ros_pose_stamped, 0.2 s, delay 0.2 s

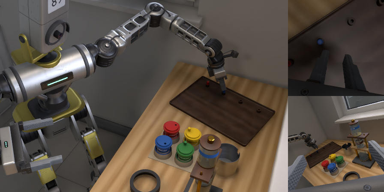R 433 -141 390, 23 97 -7, 96 -24 -14, 110. L 276 678 87, 19 28 -94, 84 -55 1, 26. Base. Camera 1036 -279 1025, -62 43 -65, 57 82 0
right_pose: {position: {x: 0.4334, y: -0.1412, z: 0.3896}, orientation: {x: -0.605, y: -0.411, z: -0.503, w: 0.460}}
right_gripper: {position: 0.1100}
left_pose: {position: {x: 0.2761, y: 0.6783, z: 0.0867}, orientation: {x: -0.866, y: -0.469, z: -0.153, w: 0.079}}
left_gripper: {position: 0.0264}
base: {forward: 0.0000, left: 0.0000, turn_left: 0.000}

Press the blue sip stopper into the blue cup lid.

right_pose: {position: {x: 0.4335, y: -0.1412, z: 0.3895}, orientation: {x: -0.605, y: -0.411, z: -0.503, w: 0.460}}
left_pose: {position: {x: 0.2597, y: 0.7189, z: 0.0715}, orientation: {x: -0.848, y: -0.503, z: -0.145, w: 0.084}}
